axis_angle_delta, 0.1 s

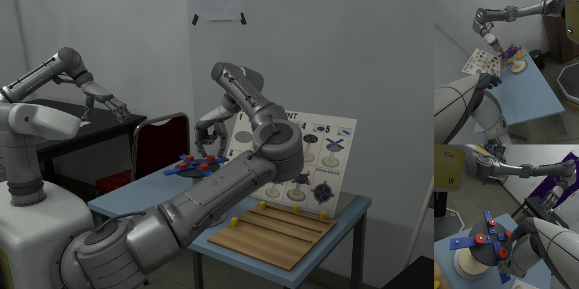R 595 12 193, 2 0 -100, -45 89 -1, 18, tips 15 27 134, 17 74 136, 7 47 80, -11 43 71. L 509 448 235, 0 0 -100, -36 93 0, 104, tips 6 35 118, 25 -136 118, 7 -137 118, -12 -138 114. Base. Camera -252 -830 611, 68 66 -31, 68 -73 -5

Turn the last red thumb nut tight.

right position: -0.2 0.2 -0.3; rotation: -0.02 0.04 1.00 28.5; gripper: 1.6; thumb: 0.1 0.2 0.0; index: 0.0 -0.2 0.0; middle: 0.0 0.0 0.0; ring: 0.0 0.0 0.0
left position: 0.0 0.0 0.0; thumb: 0.0 0.0 0.0; middle: 0.0 0.0 0.0; ring: 0.0 0.0 0.0
base: 0.0 0.0 0.0
